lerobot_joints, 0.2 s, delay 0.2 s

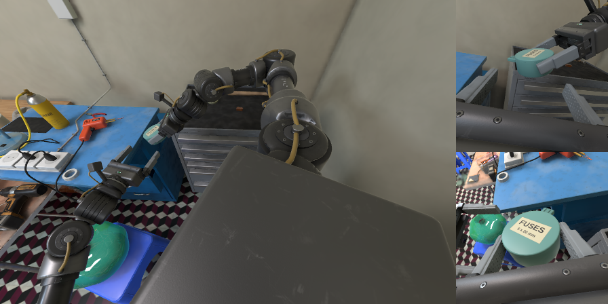R joints 86 77 -93 128 -35 -22 -78, 538 -342 118, 71 34 -62, 43 -90 0, 81. L joints 42 -3 -55 82 -26 -5 -143, 526 -252 102, 22 -97 -2, -97 -22 0, 104. Torso joints 682. Camera 85 -69 534, 29 -57 -76, -89 -46 0
{"right_j1.pos": 86.1, "right_j2.pos": 76.8, "right_j3.pos": -92.9, "right_j4.pos": 127.6, "right_j5.pos": -34.5, "right_j6.pos": -22.5, "right_j7.pos": -78.0, "right_grip.pos": 73, "left_j1.pos": 41.6, "left_j2.pos": -3.0, "left_j3.pos": -54.8, "left_j4.pos": 81.7, "left_j5.pos": -25.6, "left_j6.pos": -4.9, "left_j7.pos": -143.1, "left_grip.pos": 95, "t1.pos": 681.8}

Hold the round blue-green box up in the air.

{"right_j1.pos": 78.4, "right_j2.pos": 80.3, "right_j3.pos": -94.1, "right_j4.pos": 128.5, "right_j5.pos": -15.5, "right_j6.pos": -24.0, "right_j7.pos": -90.6, "right_grip.pos": 68, "left_j1.pos": 43.5, "left_j2.pos": -8.8, "left_j3.pos": -55.1, "left_j4.pos": 73.2, "left_j5.pos": -24.5, "left_j6.pos": -3.2, "left_j7.pos": -145.8, "left_grip.pos": 95, "t1.pos": 681.3}
